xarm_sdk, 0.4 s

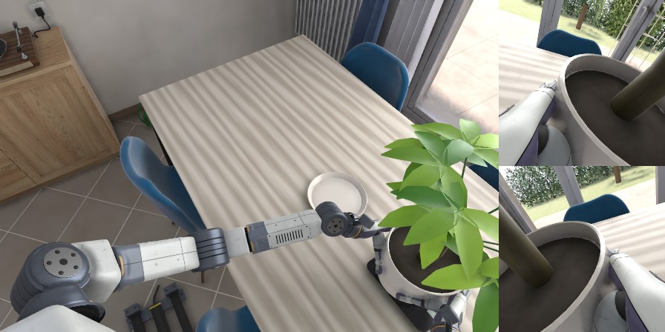R 775 -68 128, 17 82 -55, 98 -22 -2, 96, tips 9 -34 108, 15 131 105, 2 127 112, -13 121 113, -28 117 92. L 773 14 128, 17 -82 -55, -98 -21 2, 96, tips 11 34 109, 16 -134 103, 2 -130 110, -13 -123 111, -28 -118 92. Base. Camera 304 -98 979, 25 54 -80, 87 -48 -5
right.set_servo_cartesian([775.4, -68.0, 127.8, -177.7, -56.7, 75.4])
right.set_gripper_position(850)
right.move_thumb(8.9, -34.1, 108.2)
right.move_index(15.5, 131.5, 105.4)
right.move_middle(1.9, 127.1, 111.5)
right.move_ring(-12.7, 120.8, 112.9)
right.move_little(-28.2, 117.0, 92.3)
left.set_servo_cartesian([773.3, 14.4, 128.2, 177.8, -56.9, -75.9])
left.set_gripper_position(850)
left.move_thumb(11.1, 33.9, 108.5)
left.move_index(15.9, -133.9, 103.2)
left.move_middle(2.0, -129.7, 109.9)
left.move_ring(-12.7, -123.2, 111.3)
left.move_little(-28.3, -117.5, 91.9)
base.move(0.0, 0.0, 0.0)

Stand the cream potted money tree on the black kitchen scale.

right.set_servo_cartesian([786.7, -49.1, 112.7, -179.5, -54.6, 79.5])
right.move_thumb(14.7, -29.8, 111.3)
right.move_index(20.8, 123.3, 111.8)
right.move_middle(3.7, 123.6, 113.2)
right.move_little(-28.1, 117.2, 92.2)
left.set_servo_cartesian([786.3, -11.6, 111.4, 179.2, -55.2, -79.5])
left.move_thumb(15.3, 30.7, 110.8)
left.move_index(21.1, -127.3, 108.9)
left.move_middle(4.1, -125.2, 112.2)
left.move_ring(-12.7, -122.8, 111.5)
left.move_little(-28.5, -118.7, 90.6)
base.move(-0.1, 0.2, 0.0)
